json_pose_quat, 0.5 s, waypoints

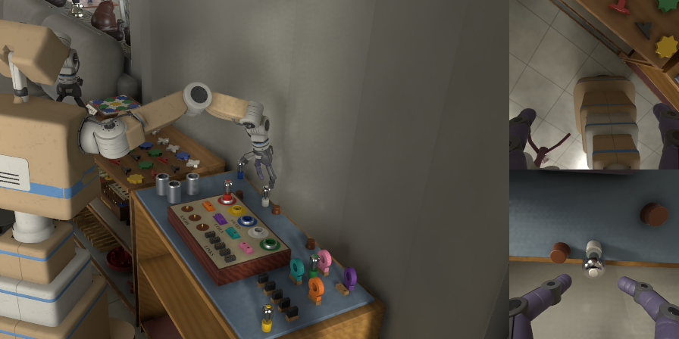R 440 -671 115, 15 -16 -97, 73 68 0, 50, tips 0 -33 146, 0 34 146. L 404 70 255, 0 0 -100, 0 -100 0, 126, tips 0 75 146, 0 -74 147. Base. Camera -1322 -980 1079, 87 18 -46, 23 -97 6
{"right": {"position": [0.440, -0.671, 0.115], "rotation": [0.104, 0.396, 0.911, -0.044], "gripper": 0.050, "thumb": [0.000, -0.033, 0.146], "index": [0.000, 0.034, 0.146]}, "left": {"position": [0.404, 0.070, 0.255], "rotation": [0.001, -1.000, 0.000, 0.001], "gripper": 0.126, "thumb": [0.000, 0.075, 0.146], "index": [0.000, -0.074, 0.147]}, "base": [0.000, 0.000, 0.000]}

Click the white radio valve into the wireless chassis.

{"right": {"position": [0.439, -0.672, 0.078], "rotation": [0.104, 0.396, 0.911, -0.045], "gripper": 0.034, "thumb": [0.000, -0.024, 0.146], "index": [0.000, 0.026, 0.146]}, "left": {"position": [0.404, 0.069, 0.255]}}
